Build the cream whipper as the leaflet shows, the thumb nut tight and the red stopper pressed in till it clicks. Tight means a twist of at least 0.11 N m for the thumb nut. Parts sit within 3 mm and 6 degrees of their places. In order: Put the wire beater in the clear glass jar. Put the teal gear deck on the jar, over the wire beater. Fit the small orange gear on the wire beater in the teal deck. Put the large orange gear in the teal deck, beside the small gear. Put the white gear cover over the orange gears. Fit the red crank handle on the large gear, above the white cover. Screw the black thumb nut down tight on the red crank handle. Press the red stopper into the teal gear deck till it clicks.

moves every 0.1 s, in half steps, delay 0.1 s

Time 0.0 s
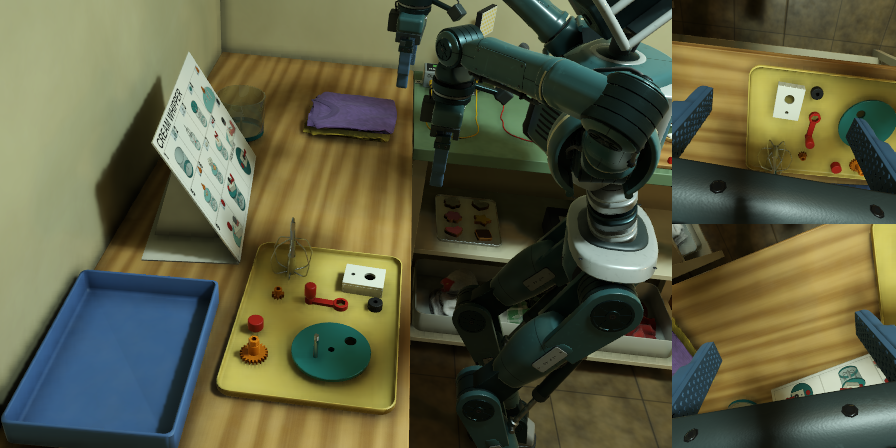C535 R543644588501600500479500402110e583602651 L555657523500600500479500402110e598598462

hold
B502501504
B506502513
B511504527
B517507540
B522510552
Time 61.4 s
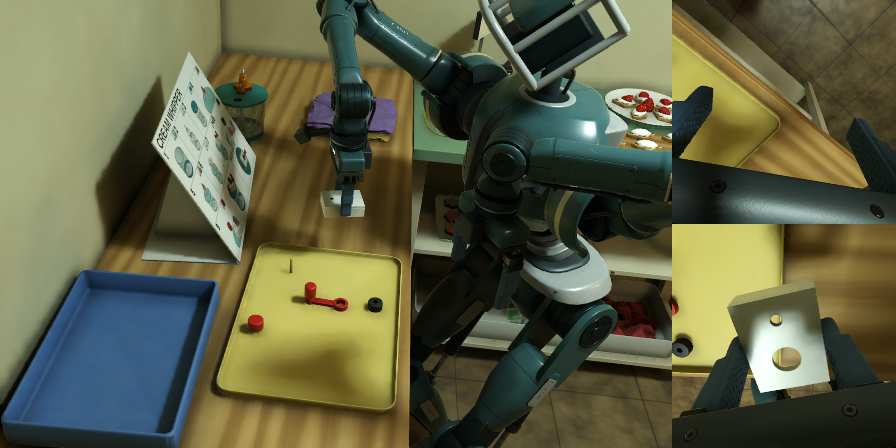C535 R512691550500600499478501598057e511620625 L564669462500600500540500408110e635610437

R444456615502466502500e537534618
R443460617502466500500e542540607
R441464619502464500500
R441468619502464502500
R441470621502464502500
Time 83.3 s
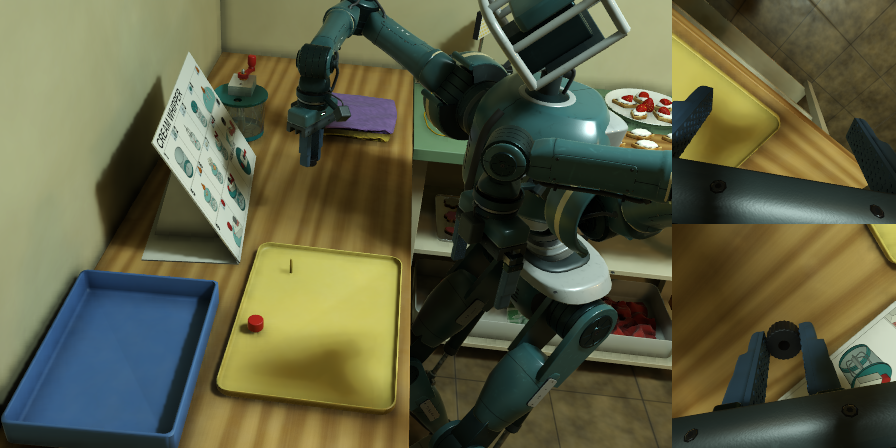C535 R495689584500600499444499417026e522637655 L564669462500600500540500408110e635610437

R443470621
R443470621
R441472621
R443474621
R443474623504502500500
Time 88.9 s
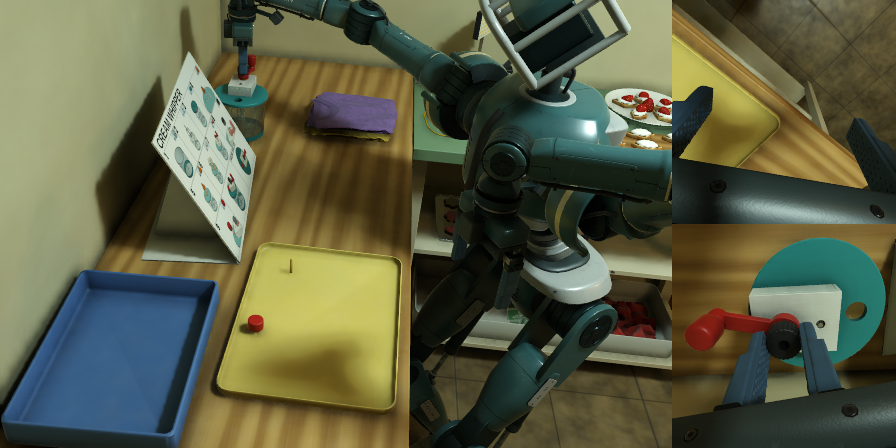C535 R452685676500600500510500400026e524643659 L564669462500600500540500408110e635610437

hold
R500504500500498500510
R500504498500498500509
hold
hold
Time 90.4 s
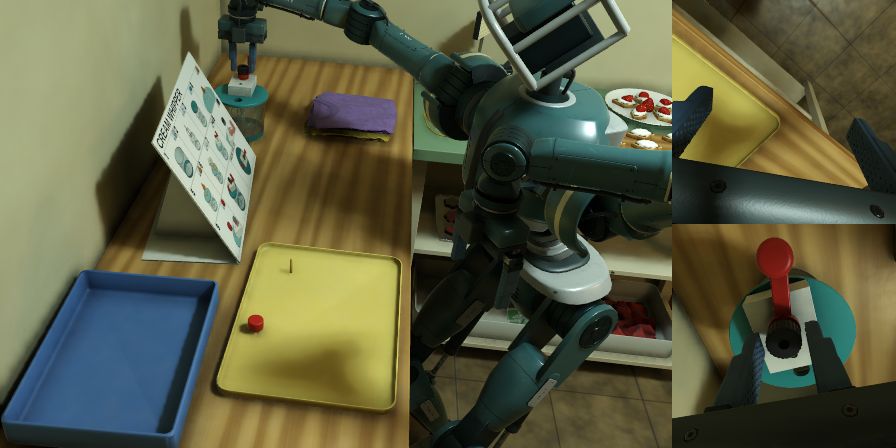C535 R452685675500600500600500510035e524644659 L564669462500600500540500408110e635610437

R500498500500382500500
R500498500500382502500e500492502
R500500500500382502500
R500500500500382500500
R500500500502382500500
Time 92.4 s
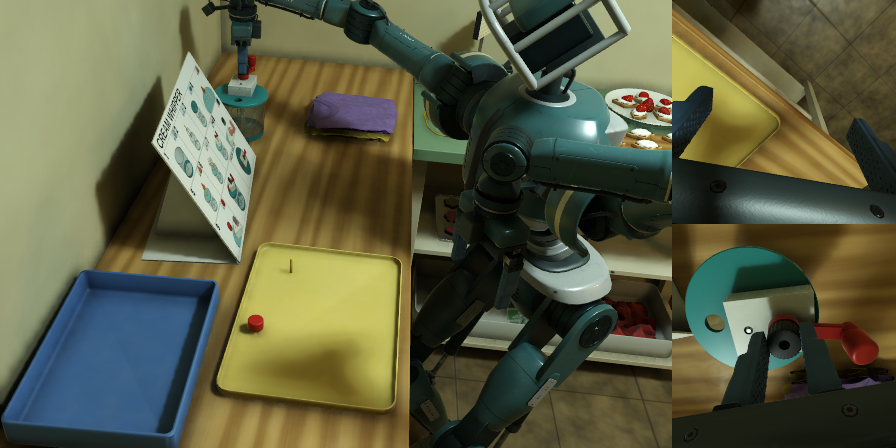C535 R452684676500600500507500600027e524643660 L564669462500600500540500408110e635610437

R500506498498620500500
R500506498500620500500
R500506498498618500500e504496502
R500506498498618500500
R500506498498620500500
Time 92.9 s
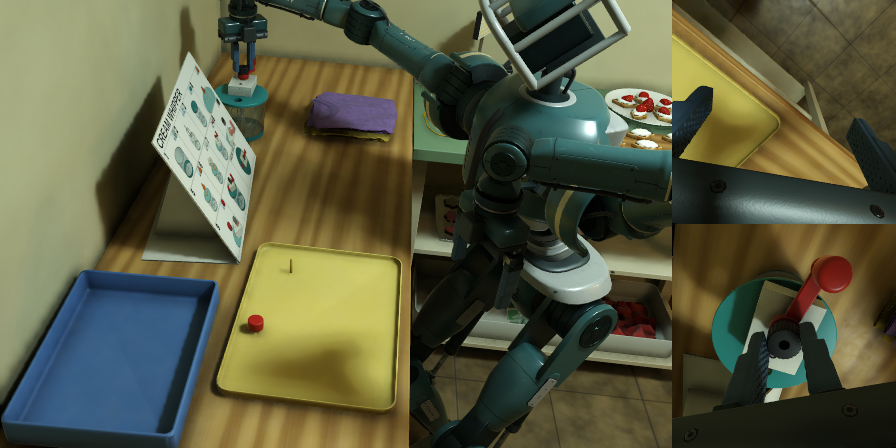C535 R452684676500600500593500538027e525643660 L564669462500600500540500408110e635610437

R500506496498620500500
R500506496498618500500
R498506496498618502500
R498506498498620502500
R498506498498620500500
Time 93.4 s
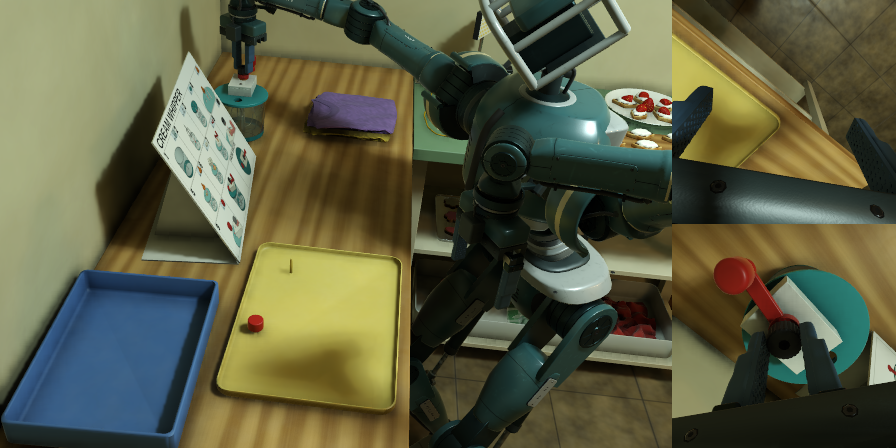C535 R452685676500600500567500426027e525643660 L564669462500600500540500408110e635610437

R498506498498610500500e502496500
R498506498500570502500
hold
R498506498498504500500
hold
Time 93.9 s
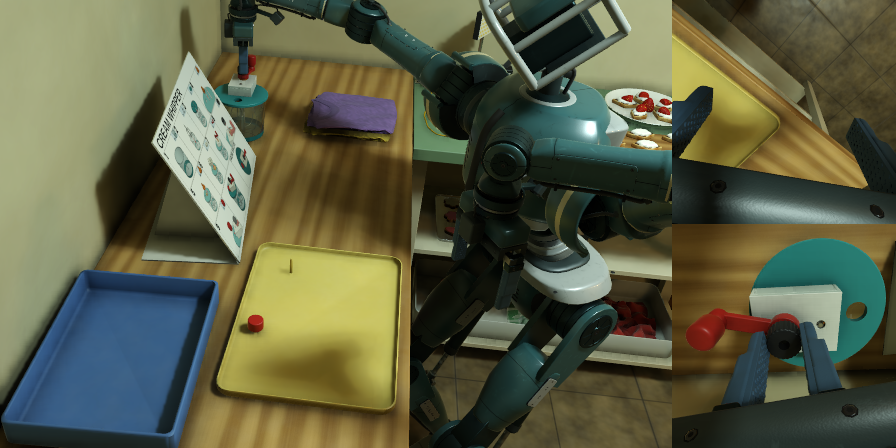C535 R452685676500600500509500400027e525643660 L564669462500600500540500408110e635610437

hold
R498506498500500500510
R498506498500500500509
hold
hold
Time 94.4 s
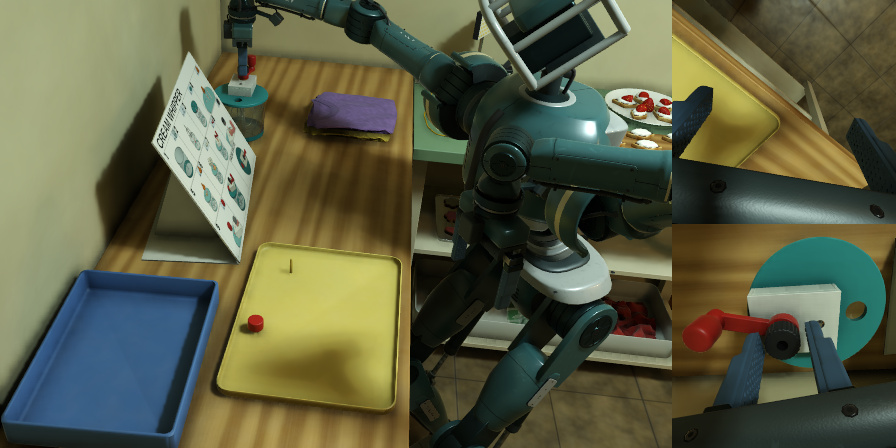C535 R452685675500600500509500400036e525643660 L564669462500600500540500408110e635610437

R500500500500490500500
R500500500500450500500
R500500500500408500500
R500500500500386500500
R500498500500382500500
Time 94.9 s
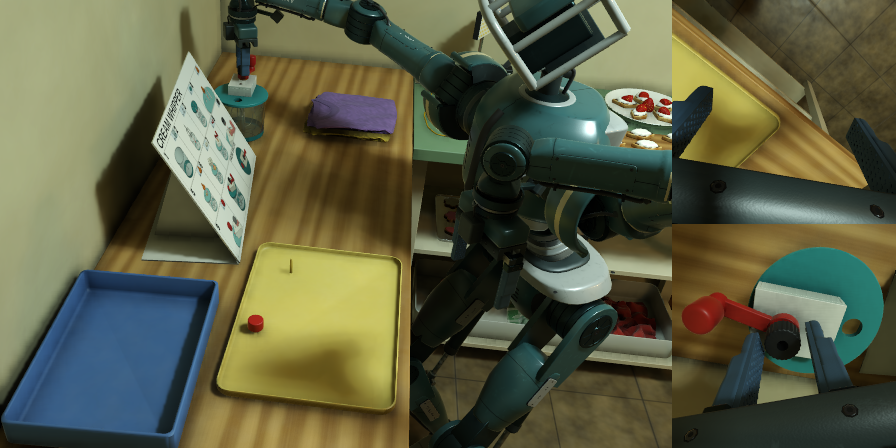C535 R452685675500600500543500410036e525643660 L564669462500600500540500408110e635610437

R500498500500382500500
R500500500500382500500
R500500502500382500500e500494498
R500500502500380500500
R500498500500380502500
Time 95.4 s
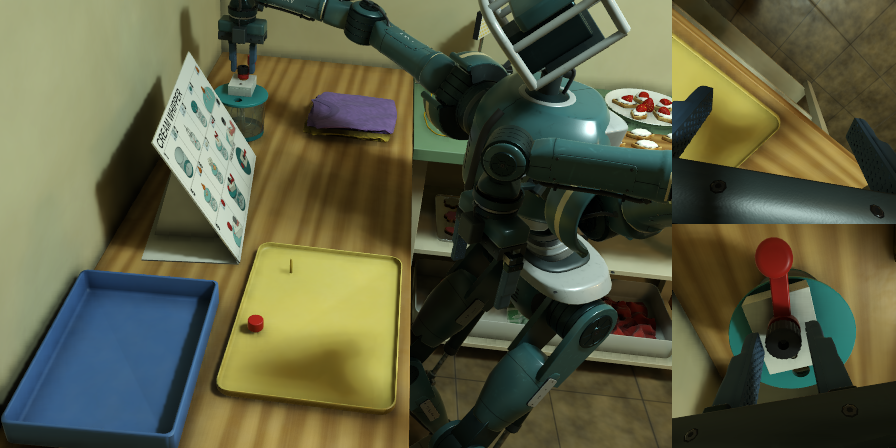C535 R452685676500600500600500509036e525643660 L564669462500600500540500408110e635610437

R500500498500382500500
R500500500502382500500
R500500500502382500500
R500498500500382500500
R500498500500382500500
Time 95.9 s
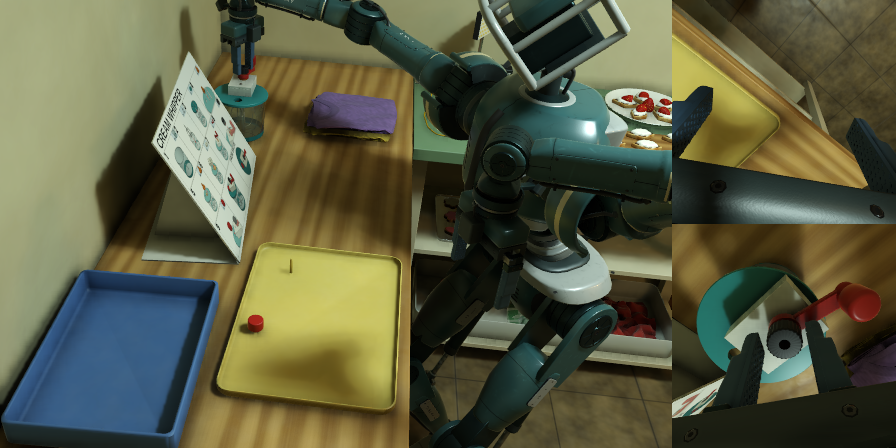C535 R452685675500600500536500593036e525644660 L564669462500600500540500408110e635610437

R500500500500382500500
R500500500500382500500e502494500
R500500500500382500500
R500498500500388500465
R500500500500430500500
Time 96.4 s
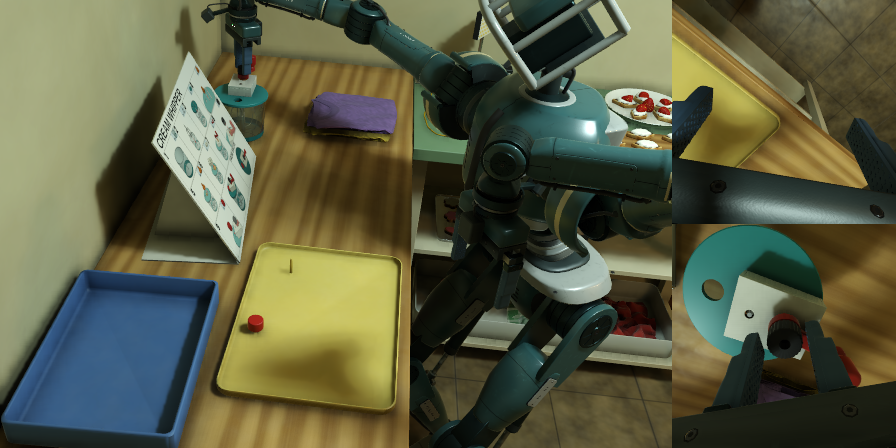C535 R452685675500600500433500574035e525643660 L564669462500600500540500408110e635610437

R500500500500476500500
R500500500500496500500
R500502500500508500500
R500504500500550500500
R500506500500594500500
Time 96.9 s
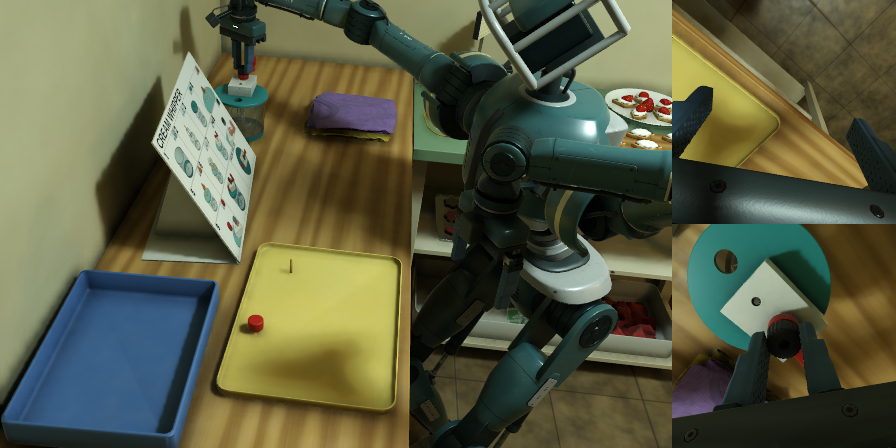C535 R452685675500600500423500564026e524644660 L564669462500600500540500408110e635610437

R500506500500614500500
R500506500500620500500
R500506500500620500500e504498502
R500506500500620500500
R500506498500620500500
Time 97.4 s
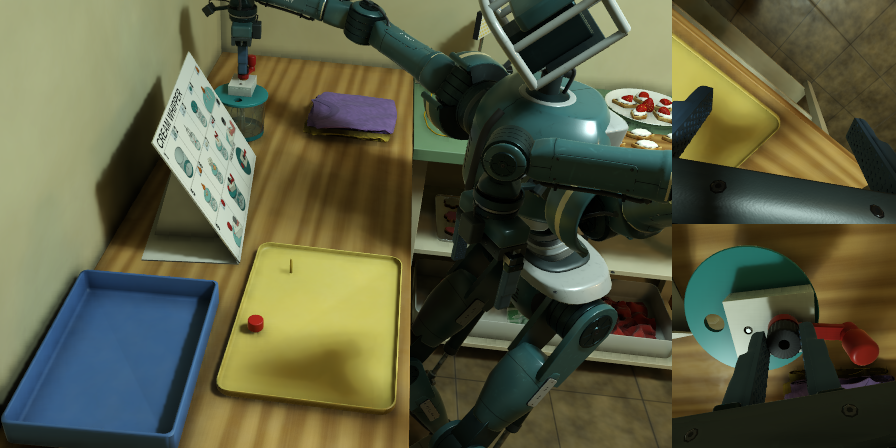C535 R452685676500600500518500598026e524643660 L564669462500600500540500408110e635610437

R500506498500620500500
R500506498498620500500
R500506498498620500500
R500506498500620500500e504498502
R500506498498620500500
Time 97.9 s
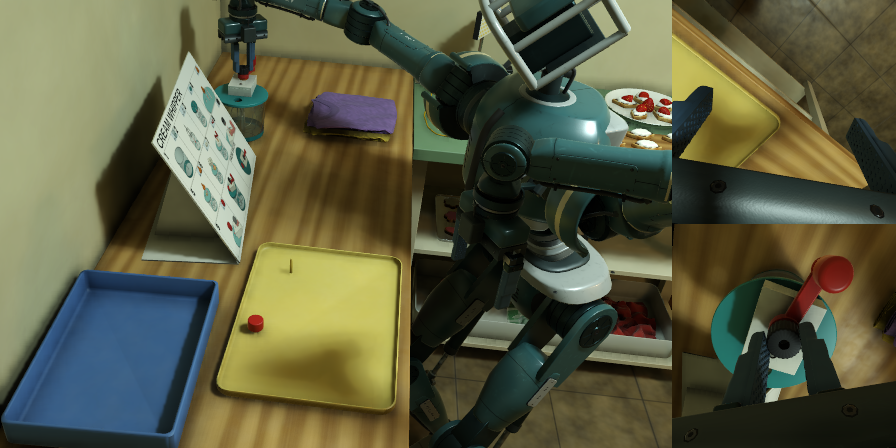C535 R452685676500600500596500528026e525643660 L564669462500600500540500408110e635610437

R500508498498620500500
R500508498498620500500
R500508498498620500500
R498508498500620500500
R498508498500620500500e502496500
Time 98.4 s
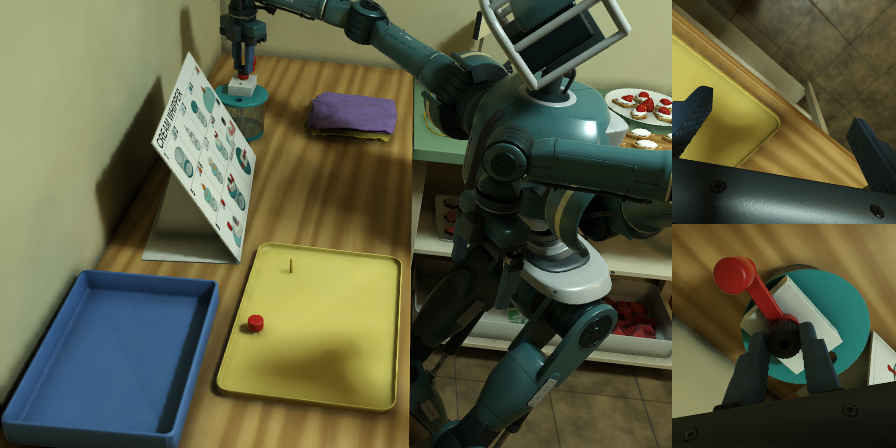C535 R452685676500600500568500426026e524644660 L564669462500600500540500408110e635610437

R498508498498612500500
R498506498498572500500
hold
hold
hold
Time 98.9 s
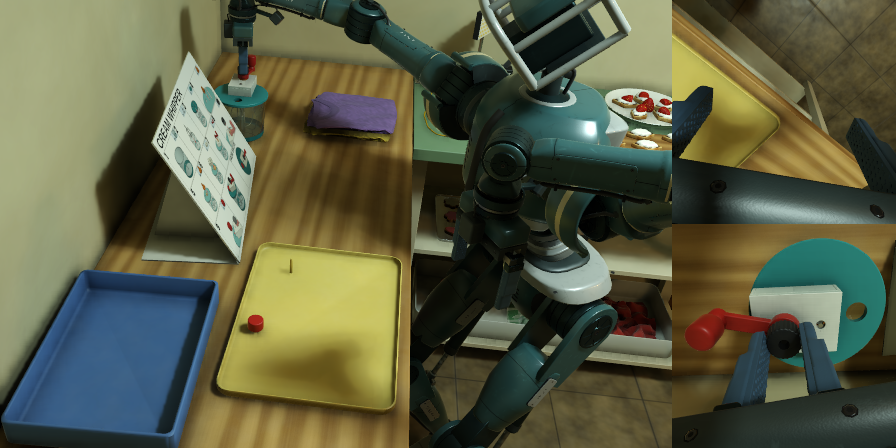C535 R452685676500600500510500400026e524643659 L564669462500600500540500408110e635610437

R498506498500502500510
R498506498500502500509
hold
R500502500
R500500500500472502500
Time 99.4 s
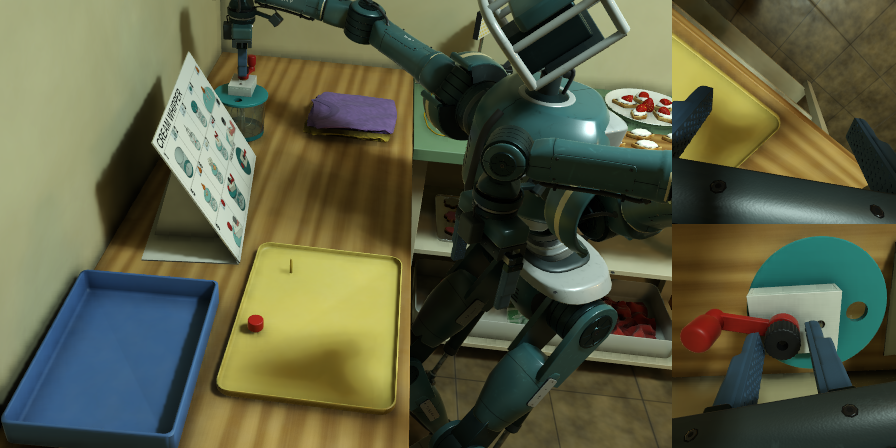C535 R452686675500600500509500400035e525643660 L564669462500600500540500408110e635610437

R500500500500426502500
R500500500500394500500
R500500500500384500500
R500498500500382500500
R500498502502382500500
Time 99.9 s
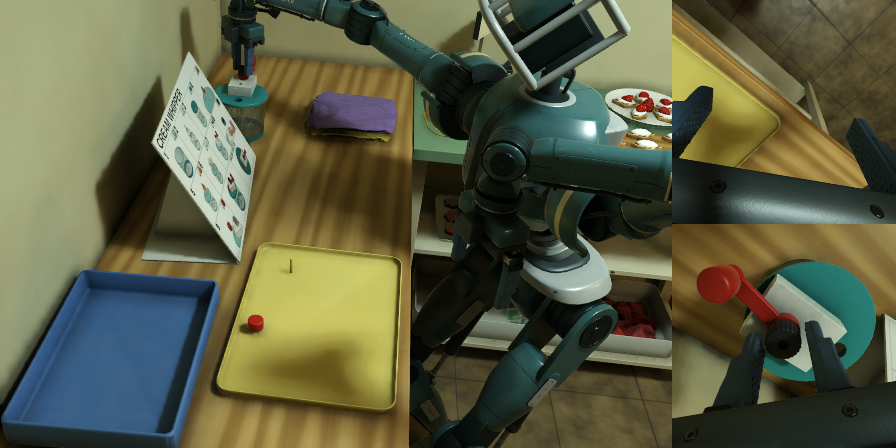C535 R452685675500600500584500446035e525644660 L564669462500600500540500408110e635610437

R500500500502382500500
R500500500500380500500e498494498
R500500500500380500500
R500498500500382500500
R500500500500382500500
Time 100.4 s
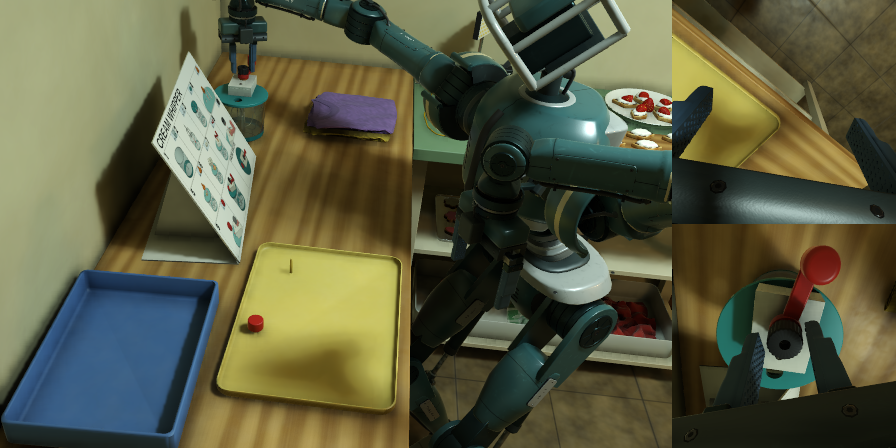C535 R452685675500600500586500551035e525643660 L564669462500600500540500408110e635610437

R500500500500382500500
R500500500500382500500
R500500500500382500500
R500500500500382502500
R500498500500380502500e506494504
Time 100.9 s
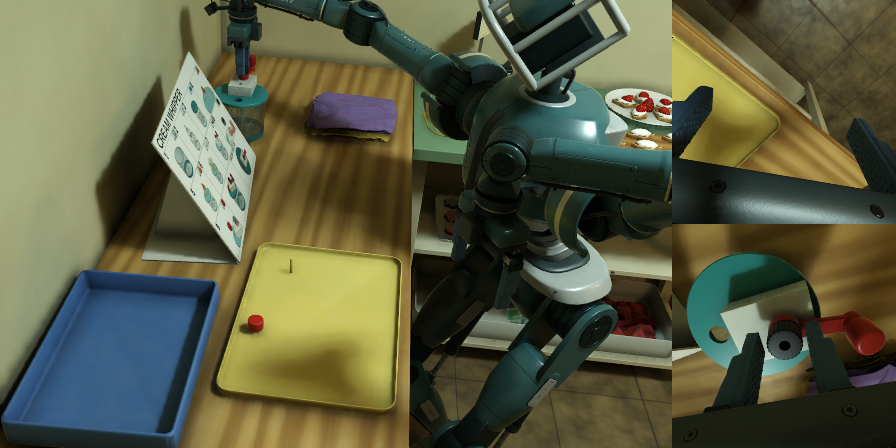C535 R452685675500600500504500600035e524644659 L564669462500600500540500408110e635610437

R500498502502380500500
R500498500502382500500
R500502500500408500465
R500500500500456500500
R500500500500488500500
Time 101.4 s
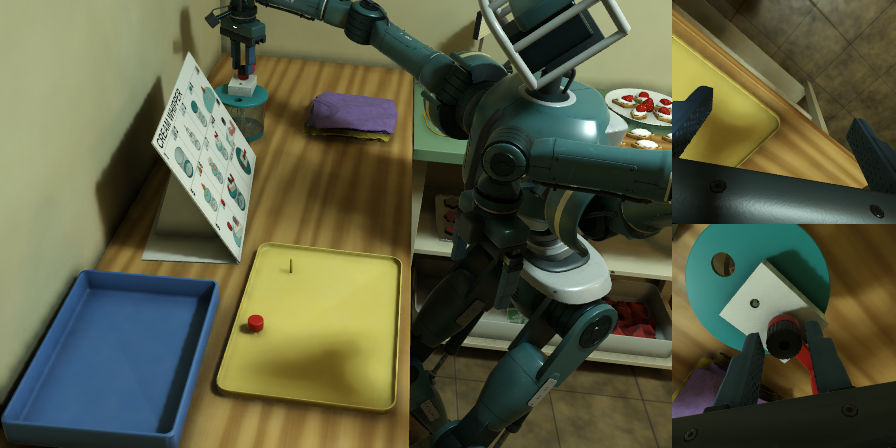C535 R452685675500600500419500559027e525644660 L564669462500600500540500408110e635610437

hold
hold
hold
R500500500500528500500
R500504500500574500500
R500506500500606500500
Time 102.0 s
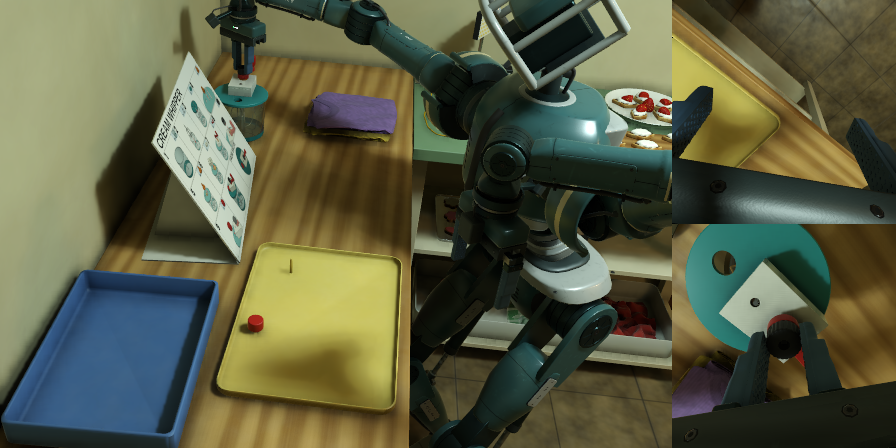C535 R452685675500600500424500565026e525644660 L564669462500600500540500408110e635610437

R500506500498618500500
R500506500498620500500
R500506500498618500500e504498502
R500506500498618500500
R500506498498620500500
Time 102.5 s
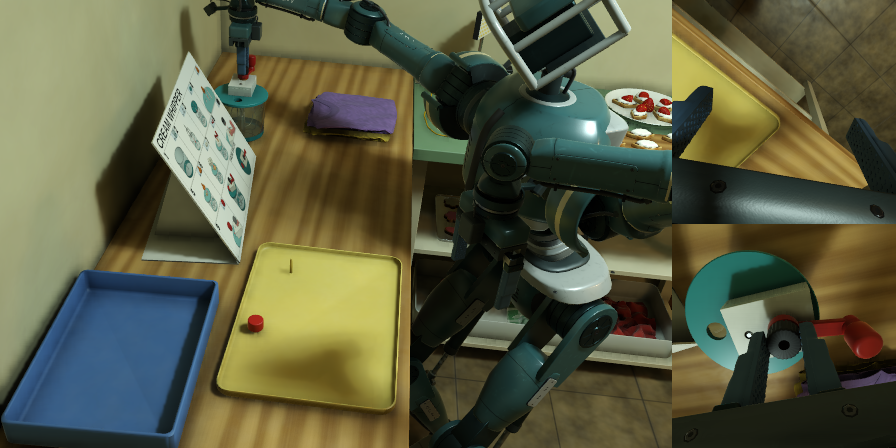C535 R452685676500600500529500596026e525643660 L564669462500600500540500408110e635610437

R500506498498620500500
R500506498498618500500
R500506498498618500500
R500506498498620500500
R500506498498620500500e504496502
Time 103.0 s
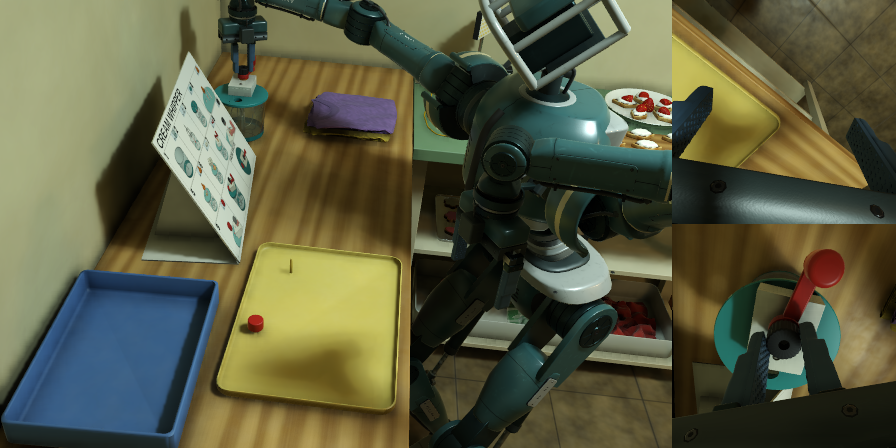C535 R452685676500600500599500516026e524644660 L564669462500600500540500408110e635610437

R500506498498618500500
R500506498500618500500
R500506498500618500500
R500506498498618502500
R500506498500620502500
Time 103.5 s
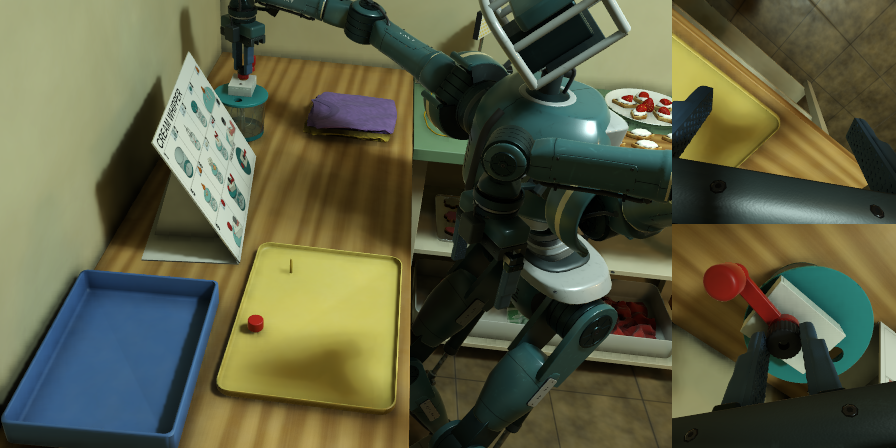C535 R452685676500600500559500419026e525644660 L564669462500600500540500408110e635610437

R500506498500594500500
R500506498498546500500
hold
R500506498500500500500
hold
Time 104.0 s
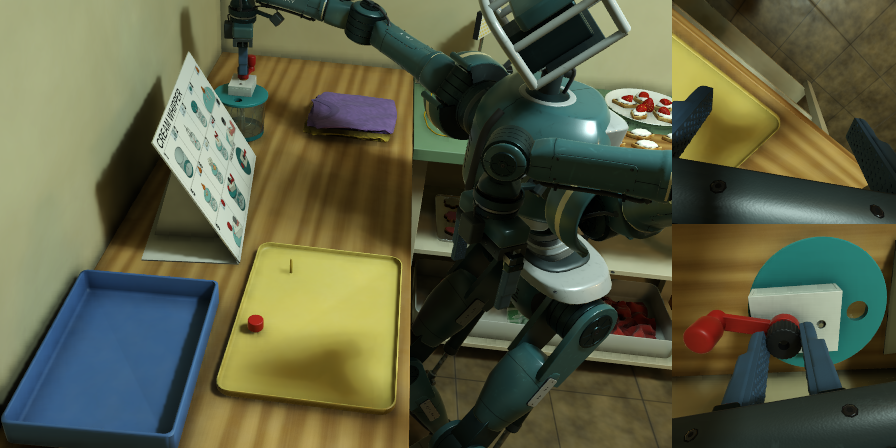C535 R452685675500600500509500400026e525644660 L564669462500600500540500408110e635610437

hold
R500506500500498500510
R500506500500498500509
hold
hold
R500498500500474500500
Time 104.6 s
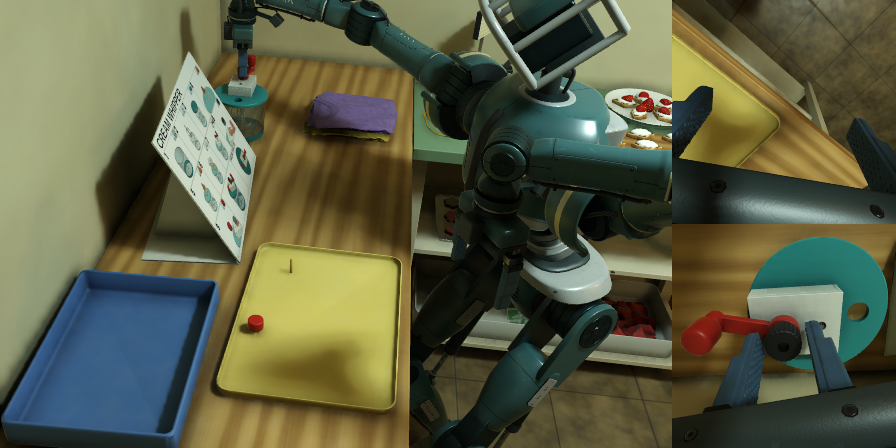C535 R452686675500600500510500400035e525644660 L564669462500600500540500408110e635610437

R500498498500426500500e496492498
R498500498500394500500
R500498500500384500500
R500500502500382500500
R500500502500382500500
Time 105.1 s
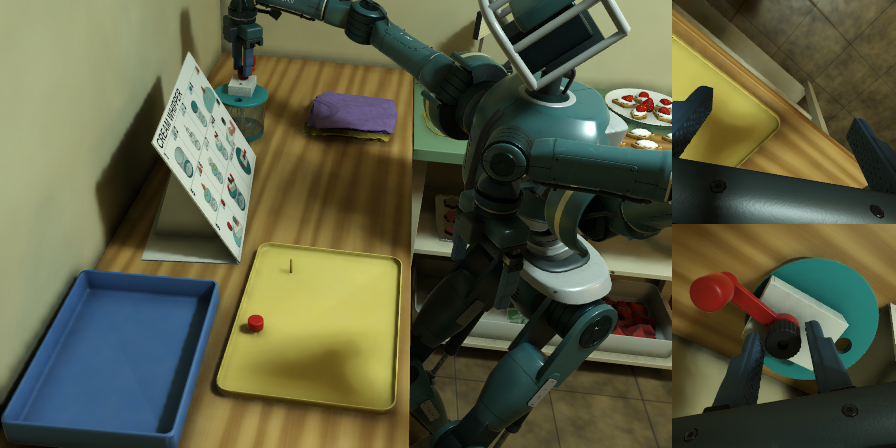C535 R452686675500600500578500437035e525644660 L564669462500600500540500408110e635610437

R500500500502382500500
R500500500502382500500
R500500500500382500500
R500500500500382500500e502494500
R500498500500380500500
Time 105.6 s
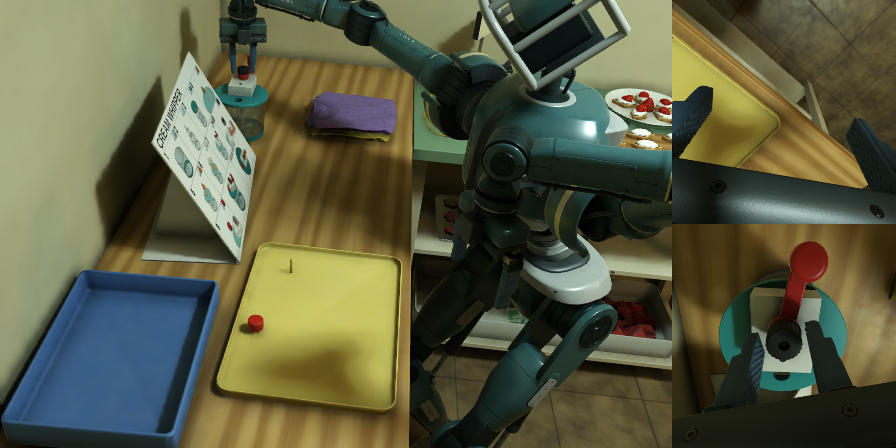C535 R452686675500600500595500531035e525644660 L564669462500600500540500408110e635610437

R500498500500380500500
R500500500500382500500
R500500500500382500500
R500500500500382500500
R500500500500382500500
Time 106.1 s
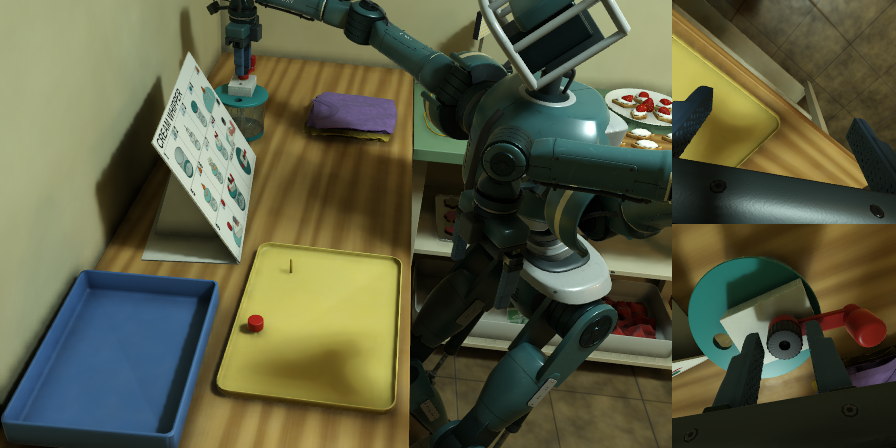C535 R452685675500600500515500599035e524644660 L564669462500600500540500408110e635610437

R500500500500382500500
R500498500500382502500
R500500500500408500465e504494500
R500500500500456500500
R500498500500488500500
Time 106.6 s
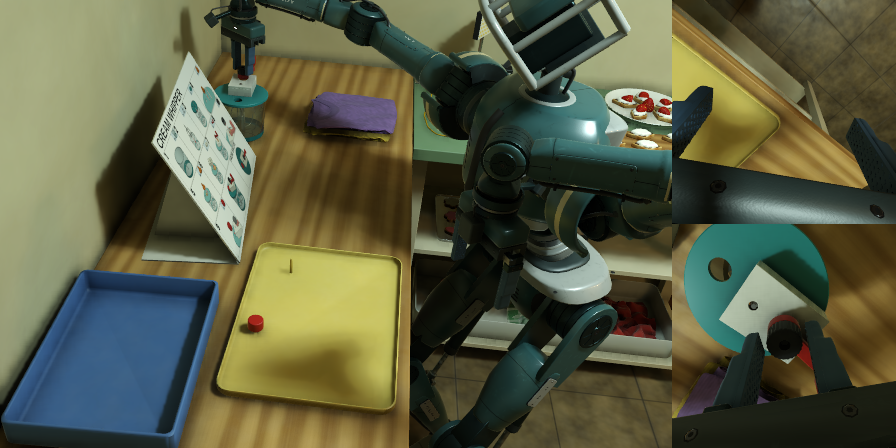C535 R452685675500600500420500561027e525643660 L564669462500600500540500408110e635610437

hold
R500500500500526500500
R500504500500574500500
R500504500500608500500
R500504500500618500500
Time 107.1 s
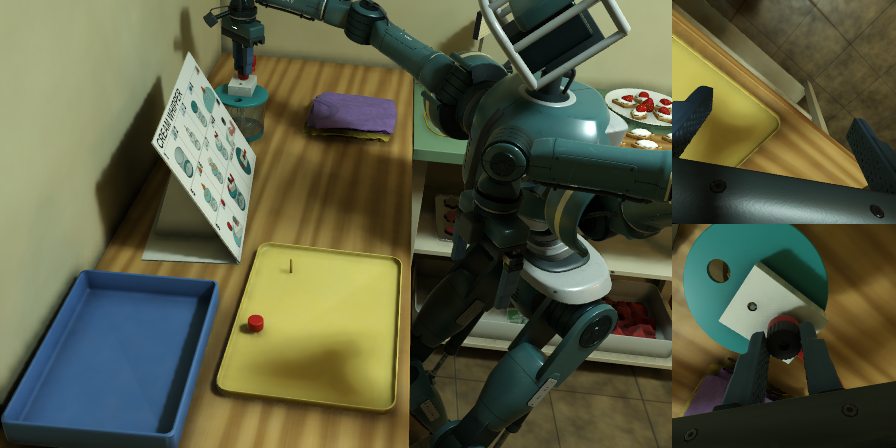C535 R452685675500600500436500577026e525644660 L564669462500600500540500408110e635610437

R500504500500618500500
R500504500500618500500
R500504500500620500500
R500506500500620500500e504498502
R500506500500618500500
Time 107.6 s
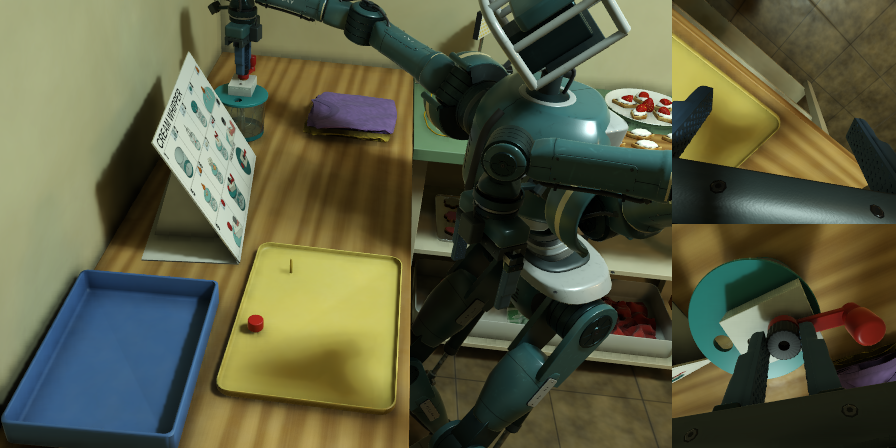C535 R452686675500600500550500587026e525644660 L564669462500600500540500408110e635610437

R500506498500618500500
R500506498500620500500
R500506498498620500500
R500506498498618500500
R500506498500618500500e500494500
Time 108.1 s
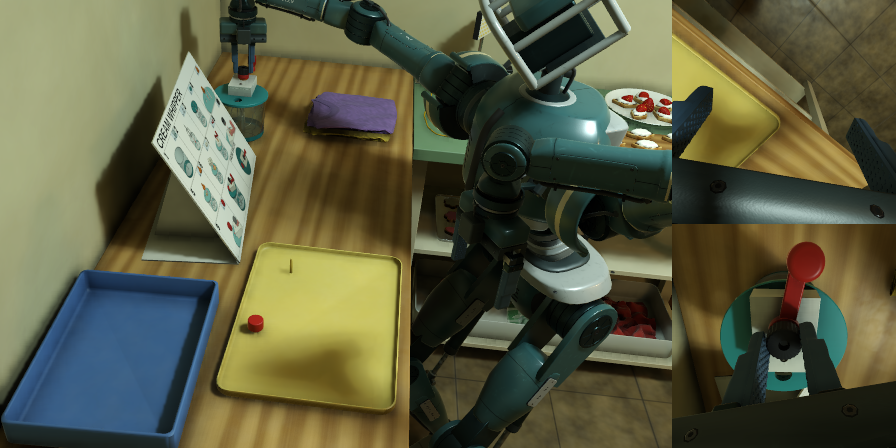C535 R452686676500600500600500494026e525644660 L564669462500600500540500408110e635610437

R498506498500620500500
R498506498498620500500
R498506498498618500500
R498506498498618502500
R498506498500592502500
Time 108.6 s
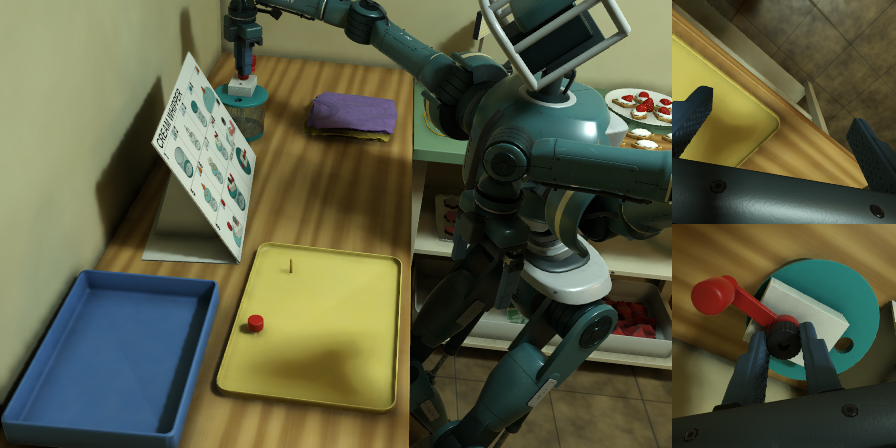C535 R452686676500600500540500408026e525643660 L564669462500600500540500408110e635610437

R498506498500546500500
hold
hold
R498506500500500500510
R498504500500500500509
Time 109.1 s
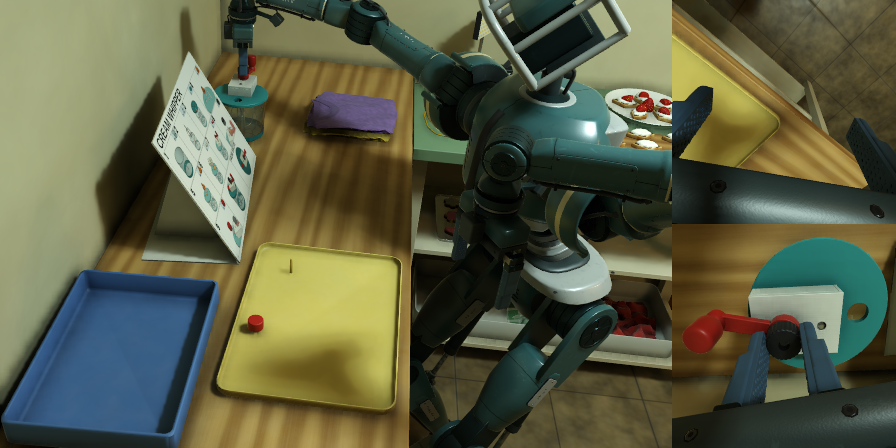C535 R452686675500600500509500400028e525644660 L564669462500600500540500408110e635610437

R500502500
hold
R500500500500492500500
R500500500500454500500
R500500500500414500500
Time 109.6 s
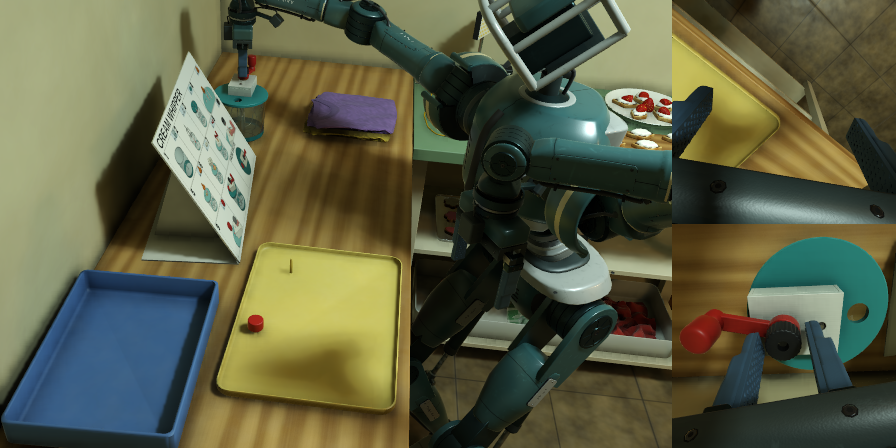C535 R452686675500600500511500401035e525644660 L564669462500600500540500408110e635610437

R500500500500396500500
R500500500500394500500
R500498500500392500500e502494500
R500498500500392500500
R500498500500392500500
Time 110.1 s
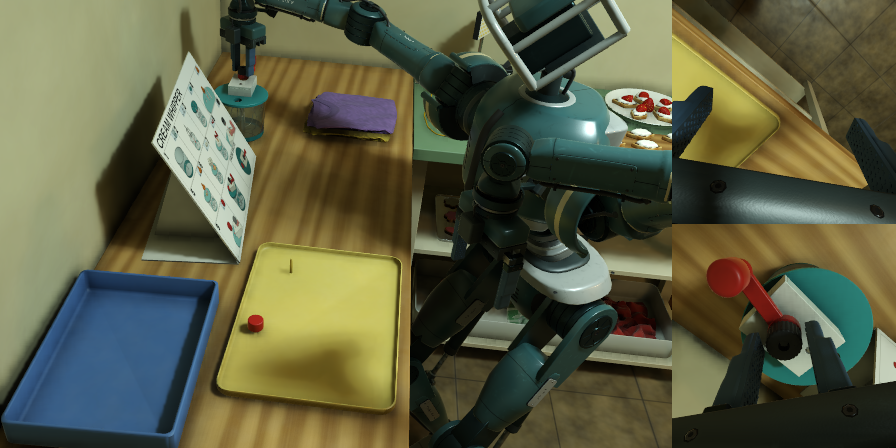C535 R452686675500600500585500448035e525644660 L564669462500600500540500408110e635610437

R500500500500392500500
R500500500500392500500
R500500500500392500500
R500500500500392502500
R500500500500392502500
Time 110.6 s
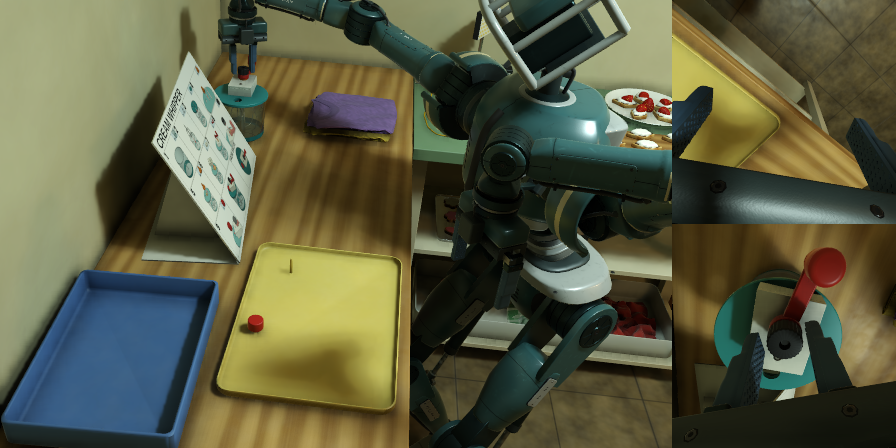C535 R452686675500600499589500545035e524644660 L564669462500600500540500408110e635610437

R500498500502394500500
R500498500502394500500e500492498
R500498500500392500500
R500498500500392500500
R500500500500392500500
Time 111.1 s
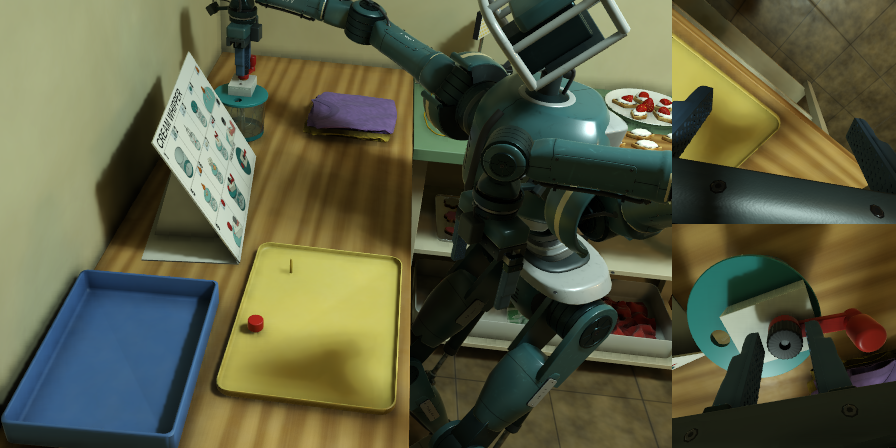C535 R452685675500600500500500600035e525644660 L564669462500600500540500408110e635610437

R500500500500392500500
R500500500500392500500
R500500500500400500465
R500500502500438500500
R500500502500478500500
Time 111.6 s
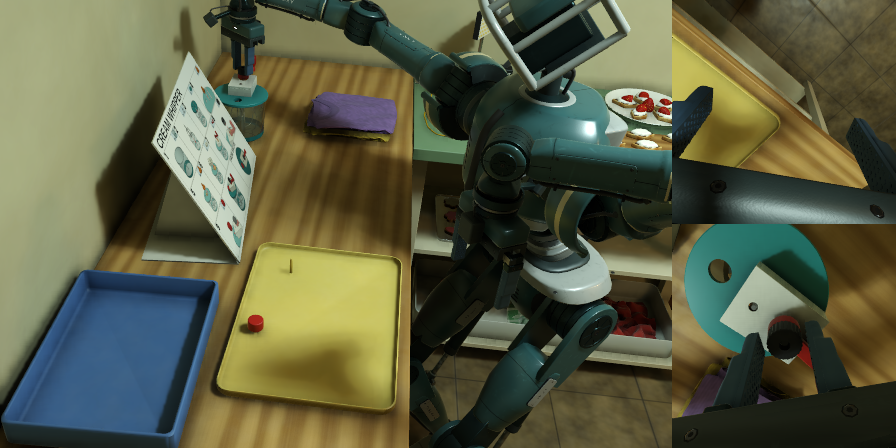C535 R452685675500600500423500563031e525644660 L564669462500600500540500408110e635610437

R500500500500496500500
R500500500500508500500
R500502500500548500500
R500506500500590500500
R500506500500610500500e502496502
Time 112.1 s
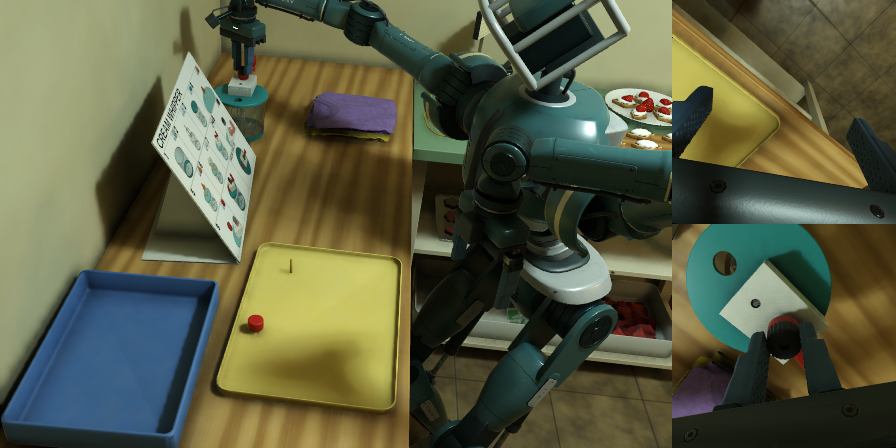C535 R452685675500600500426500567026e525644660 L564669462500600500540500408110e635610437

R500506500500616500500
R500506500500616500500
R500506500500616500500
R500506500498616500500
R500506500498616500500
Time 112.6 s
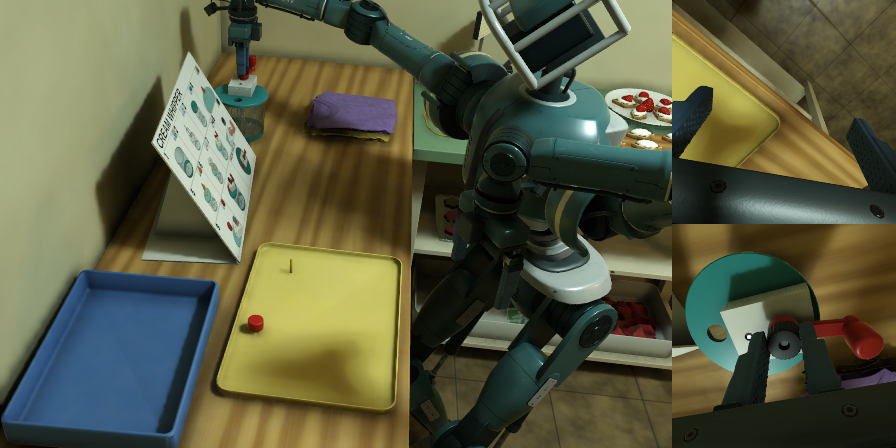C535 R452685676500600500532500595026e525644660 L564669462500600500540500408110e635610437

R500506498500616500500
R500506498498616500500e504496502
R500506498498616500500
R500506498498616500500
R500510498498614500500
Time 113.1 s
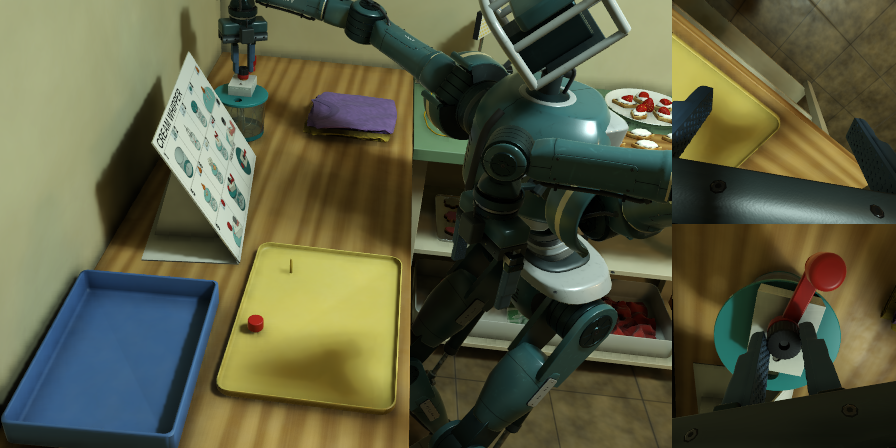C535 R452685676500600500596500527026e525643660 L564669462500600500540500408110e635610437

R500512498498614500500
R498516498498616500500
R498520498498616500500
R498520498500616500500
R498520498498608500500e504502506
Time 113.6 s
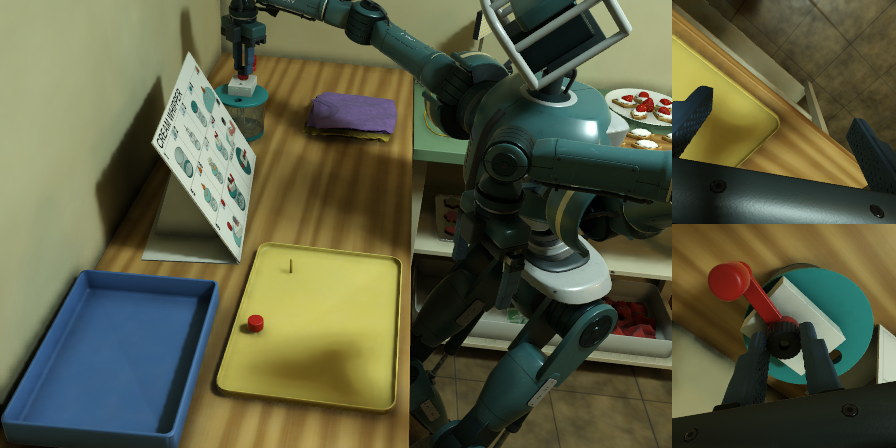C535 R452685676499600500562501421026e525644660 L564669462500600500540500408110e635610437

R498520498498568498500e502496500
R498520498498526498500e498500500
hold
hold
R498508498
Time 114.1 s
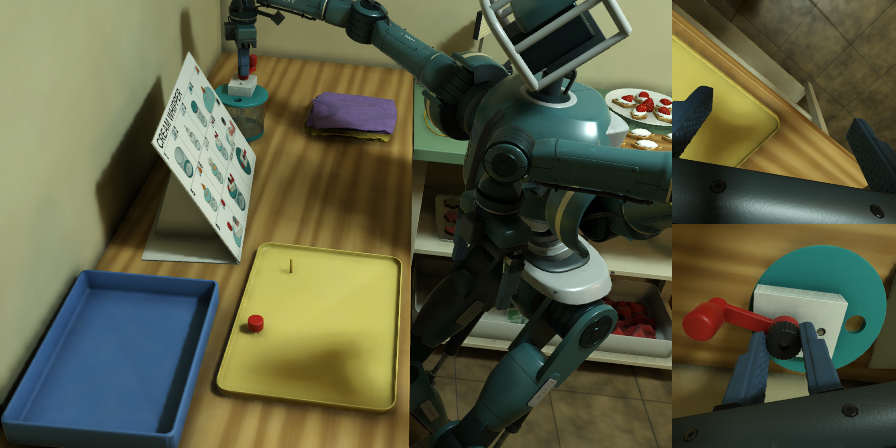C535 R452686676499600500526500403026e525643660 L564669462500600500540500408110e635610437

R498498498500502500511
R498496498
hold
hold
hold
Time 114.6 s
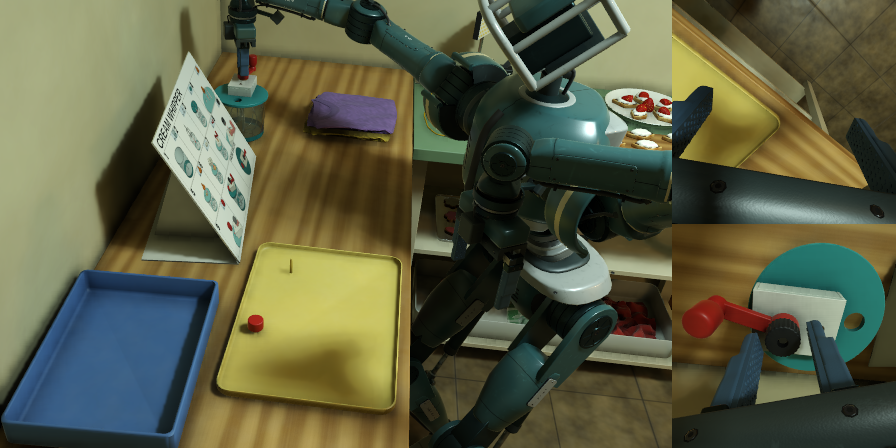C535 R452685675499600500525501403037e525643660 L564669462500600500540500408110e635611437

hold
R500498500500472498503
R500498500500444498507
R500496500500430500500
R500496502500426502500
R503496510500428500500
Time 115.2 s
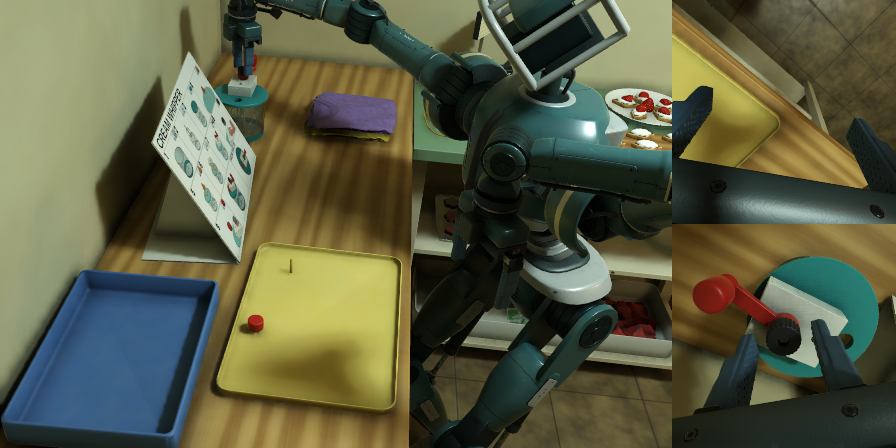C535 R452684675500600500567500426044e525643660 L564669462500600500540500408110e635610437

R508498521500436500500
R513502539500450500500
R518504553500460500500
R518506555500468498500
R516506547500474498460
